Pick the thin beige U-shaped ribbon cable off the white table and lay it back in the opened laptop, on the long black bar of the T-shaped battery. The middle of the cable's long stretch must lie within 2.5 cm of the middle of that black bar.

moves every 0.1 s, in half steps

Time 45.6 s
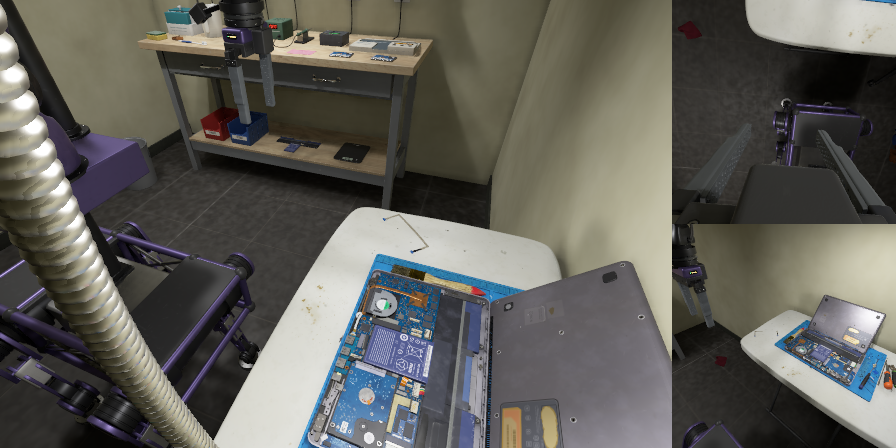C540 R459564408501600500465500406080e381461393

R500500500500500500460
R510504497500498500460
R528510497499494498460
R550518493499490496467
R567524489498488494500
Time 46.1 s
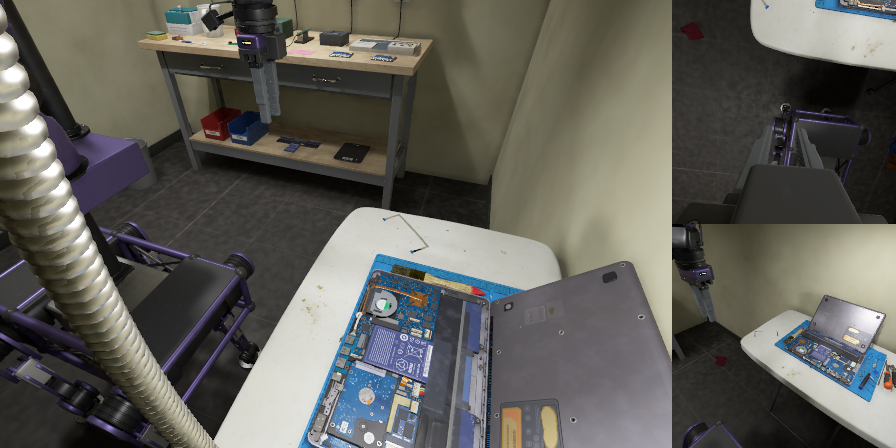C540 R467567407503600500470501405024e386463394

R582530486497484492500
R590536487498482491500
R595540486498480491500
R598544484498480491500
R596546485500480490500
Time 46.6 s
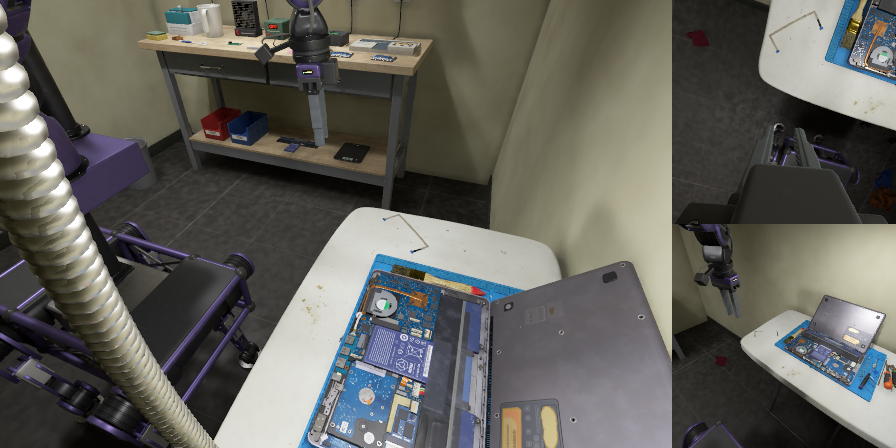C540 R492577403509600499487500401024e406473393

R594548485500480490500
R592550486500480490500
R592552486500480490500
R591554484500480490500
R589556485500480490500
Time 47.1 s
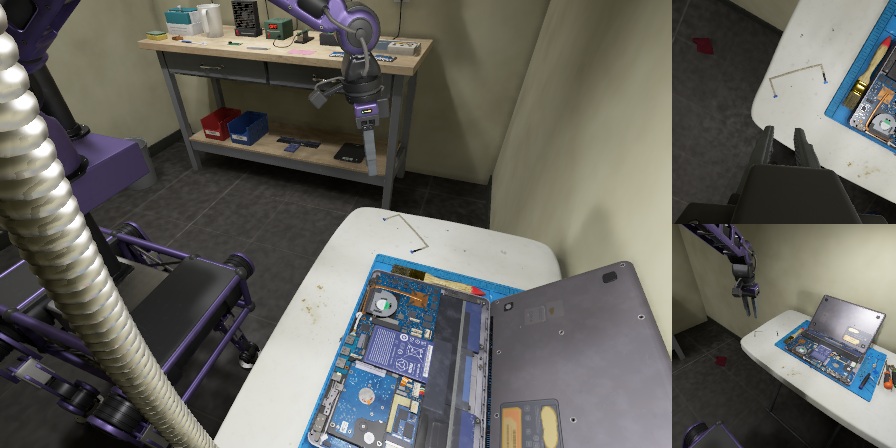C540 R516591399517599501506500400024e424490390

R586560488502482489500
R584564489502480489500
R582568489502480489500
R578570491502480489500
R568568494501486492500
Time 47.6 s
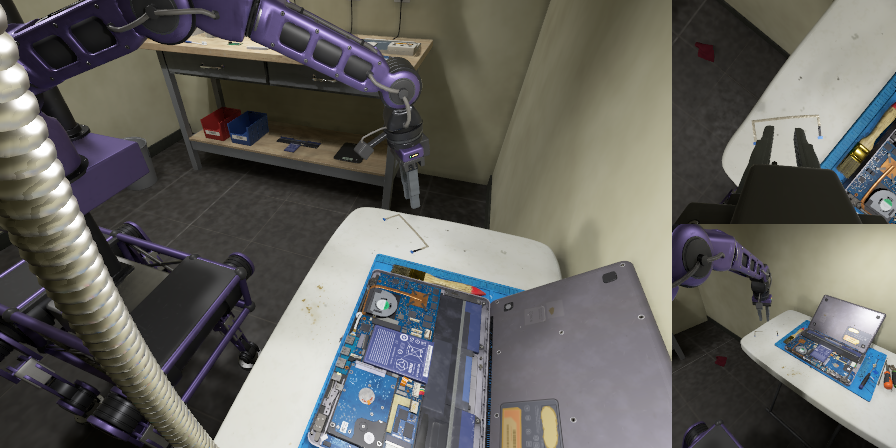C540 R538609396525597506524500403024e439516386

R554562499
R540550503500498497500
R525538504
R514524502
hold
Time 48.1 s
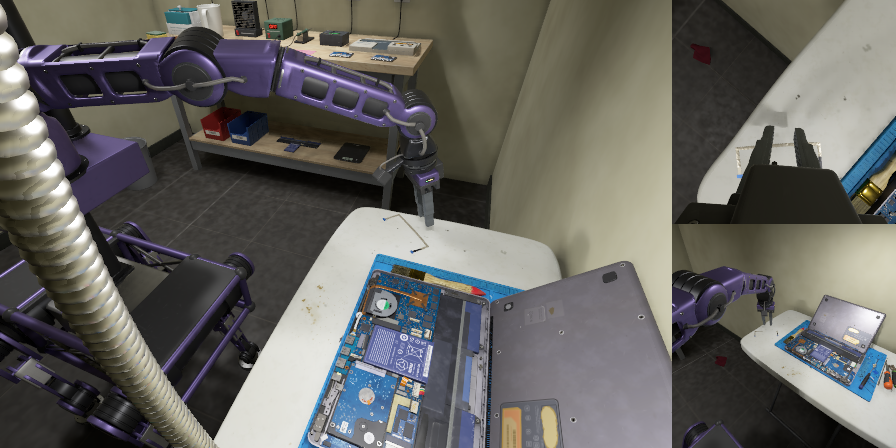C540 R546619396526596507525500403024e444538388

hold
hold
hold
R500502500500498500500
R498506501500494500500
R498510501500494500500
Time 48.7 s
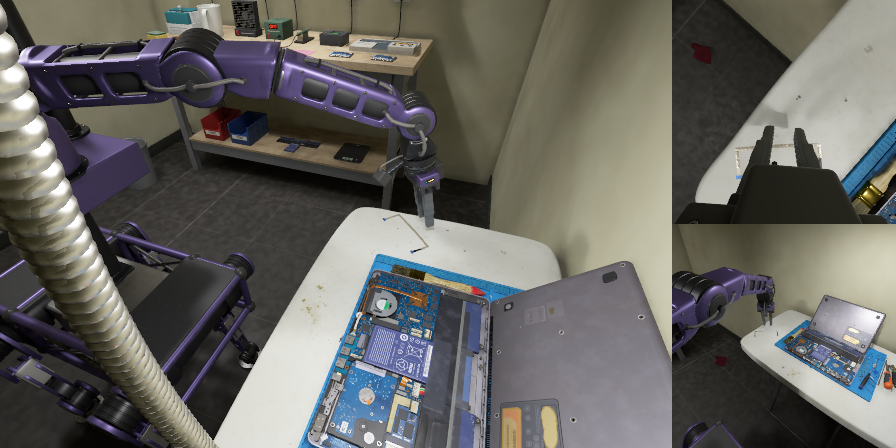C540 R546620396526596507527500404024e444539388

R498510501500494500500
R498512501502494499500
R499510498502494499500
R499510498500494500500
R498510501500494500500
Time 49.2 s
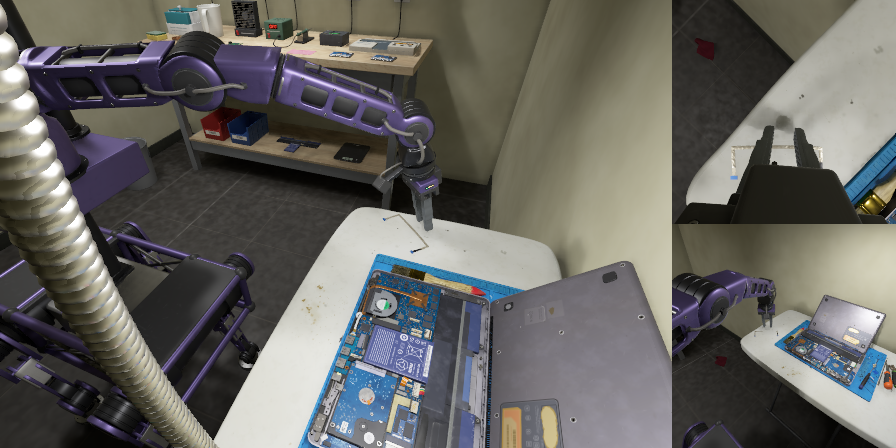C540 R545623396526596509532500405024e444540387

R498510501
R500510500
R500512500
R500512500
R500510500
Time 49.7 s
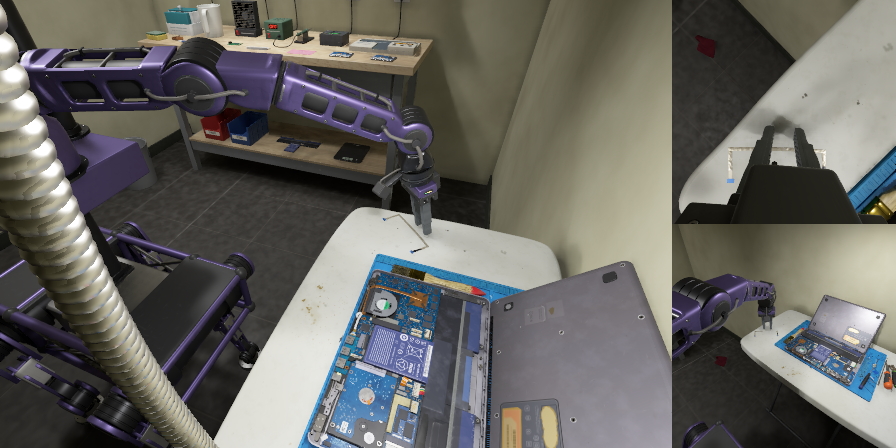C540 R545626396526596510534500406024e444542387

R500510500
R500500500
hold
hold
hold
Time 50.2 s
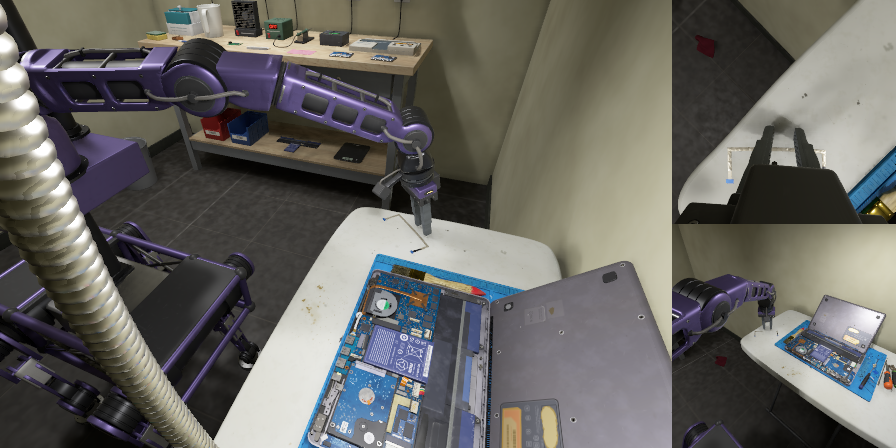C540 R545626396526596510534500406024e444542387

hold
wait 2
R501502502
hold
hold
R491502502498500504500
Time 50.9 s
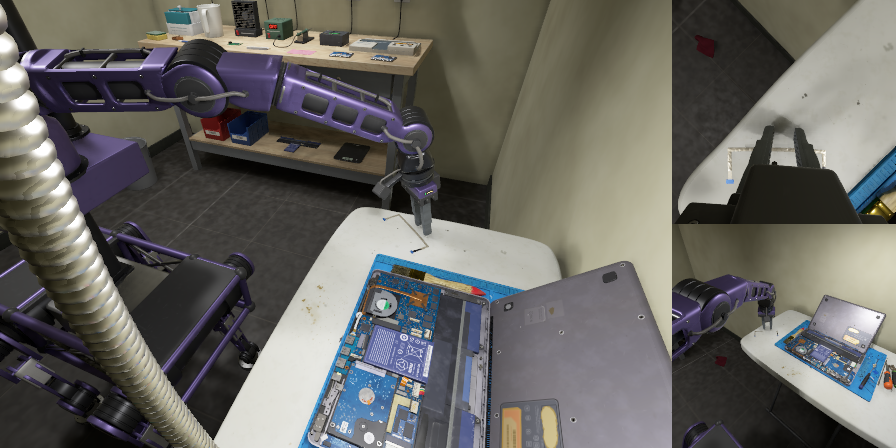C540 R545626396526596509534500406024e444542387

R480504503496500508500
R465504504496500511500
R454504505495500514500
R445504506497498512500
R445504506
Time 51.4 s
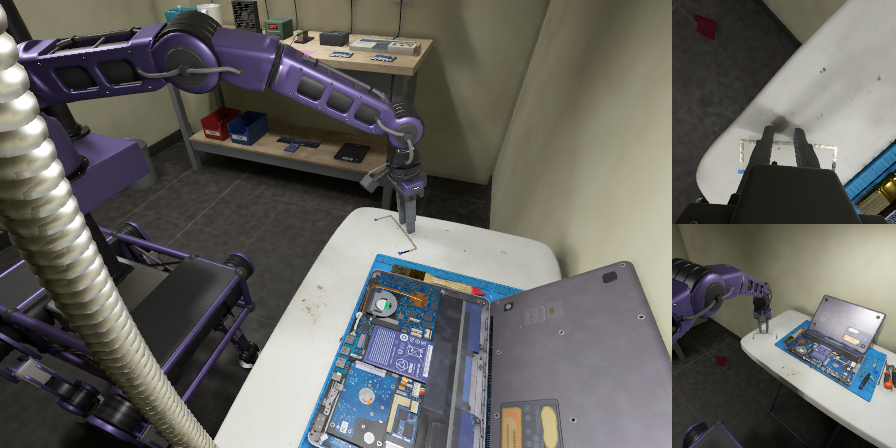C540 R535626398518598506534500406024e443533388

R448504504
R458504504
R475504504
R490504500
hold
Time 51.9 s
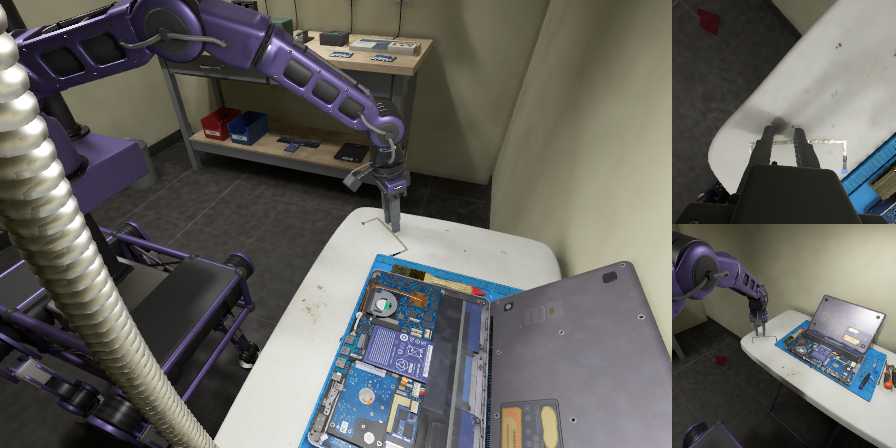C540 R528626398517598506534500406024e441522387

hold
R503498500
R506494501500502500500
R506490498500514500500
R504488495500528503500
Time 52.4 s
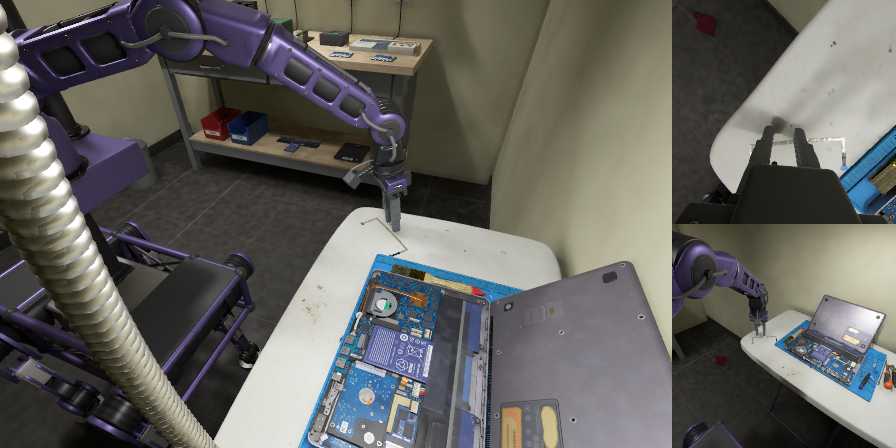C540 R528625398516599505528500404024e441522387

R502490493498544504500
R501494492498558507500
R500496490499564508500
R499496488499566508500
R499498488502568509500
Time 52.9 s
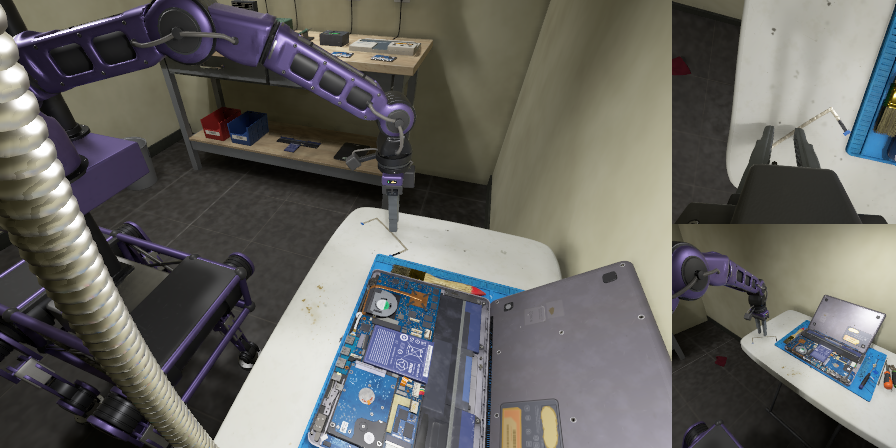C540 R528623395509600497472500404024e441525393

R500498490503568508500
R502500489503568508500
R500498490503568508500
R499502488504562505500
R500500490505556504500
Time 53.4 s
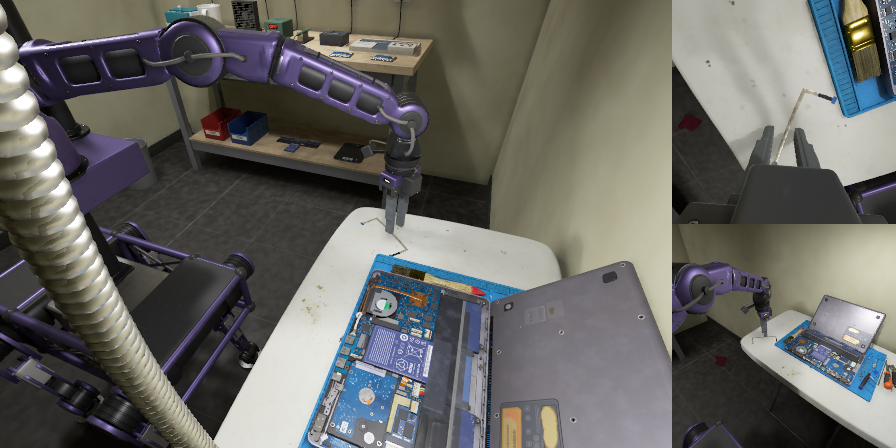C540 R528623393501600498422500437024e443534394

R500502493505544504500
R501504494504532502500
hold
R500500500500504500500
hold
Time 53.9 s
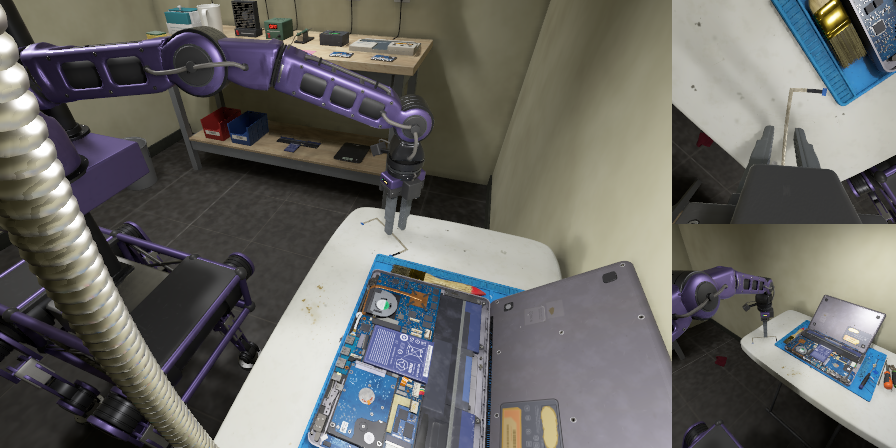C540 R528623392500600500411500454024e444537393

hold
hold
R499504498
R498508494
R498510494
R499510498
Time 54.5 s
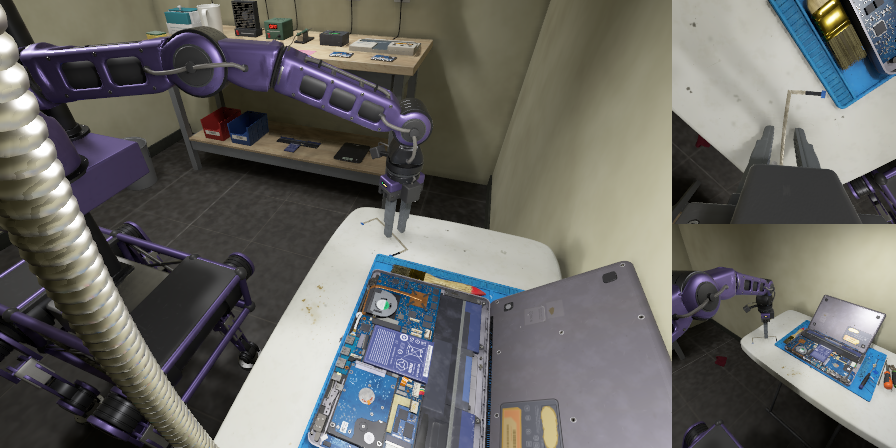C540 R528625391500600500411500454024e444537392

R500510500
R500510500
R499510498
R500510500
R500500500
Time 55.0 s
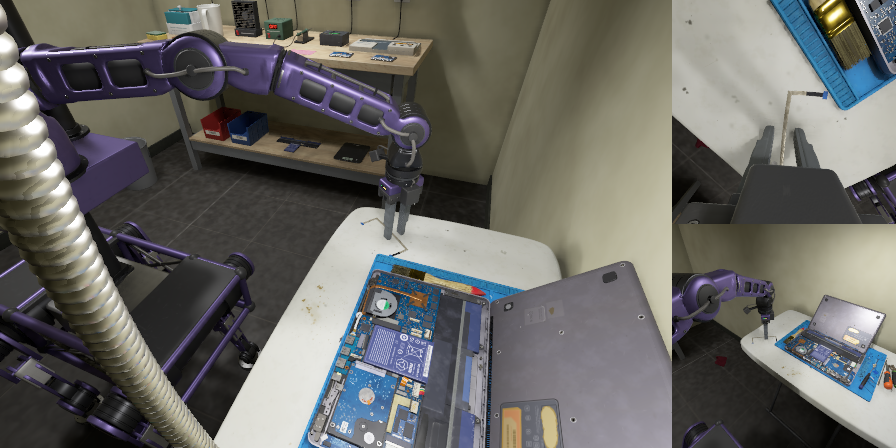C540 R528626391500600500411500454024e444538392

hold
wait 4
R500502500
hold
hold
R500502500500500500482
